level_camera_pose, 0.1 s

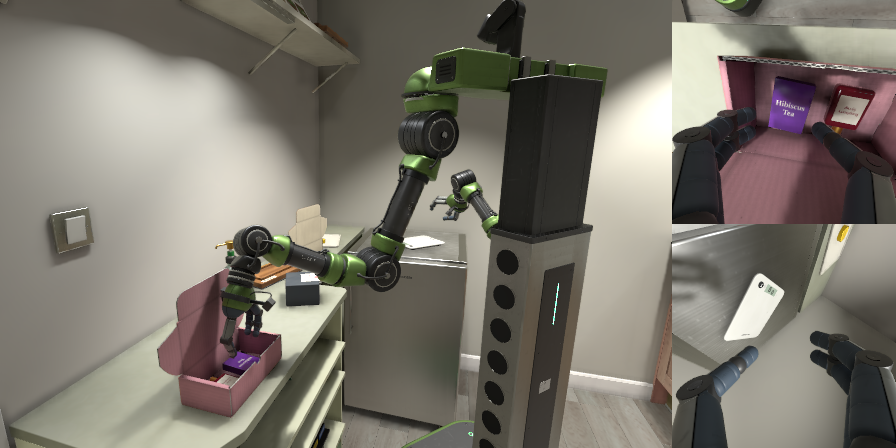R 458 330 1641, -40 49 77, -73 -68 6, 57, tips 0 -37 145, 12 36 146, -12 37 146. L -221 465 801, -2 99 16, -34 14 -93, 61, tips 0 40 145, 12 -38 146, -12 -39 147. Base. Camera 540, 0 23 97, 100 0 0
R614583660460549577427432506057t500500500i500500500m500500500 L445616450498599516466514407061t500500500i500500500m500500500 B500500500

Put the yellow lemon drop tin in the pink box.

R615583660460550577427432506057 L449606462487598515458508410065t500502500i500497500m500498499
